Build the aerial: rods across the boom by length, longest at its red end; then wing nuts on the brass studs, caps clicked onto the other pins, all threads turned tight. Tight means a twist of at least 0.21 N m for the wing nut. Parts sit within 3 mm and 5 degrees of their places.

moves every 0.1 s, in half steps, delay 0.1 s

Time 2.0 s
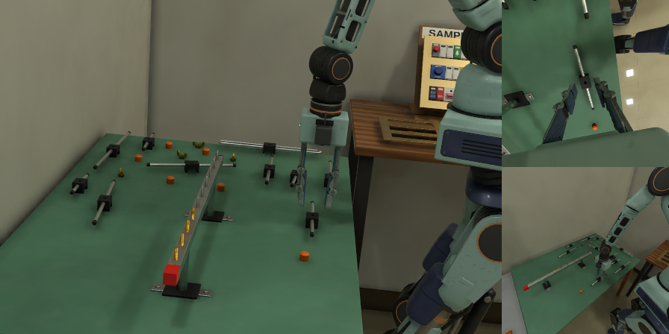C519 R544650635500600500600500494042e573498652

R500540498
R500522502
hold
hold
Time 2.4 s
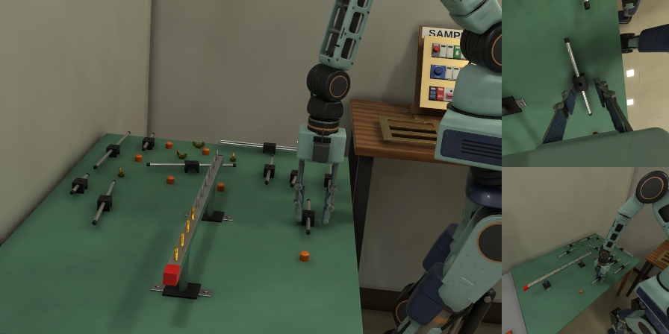C519 R544656635500600500600500494042e569502650

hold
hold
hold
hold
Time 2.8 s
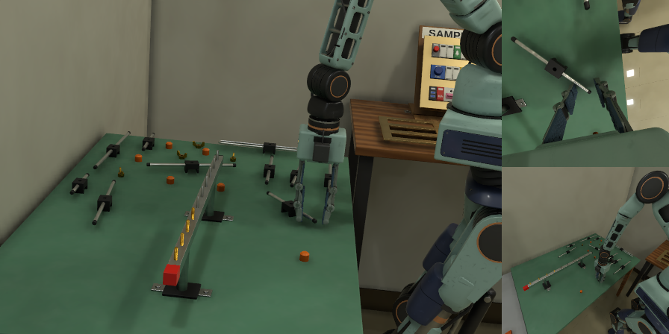C519 R544656635500600500600500494042e570502650

R500496498
R500470498
R500446500
R502444502
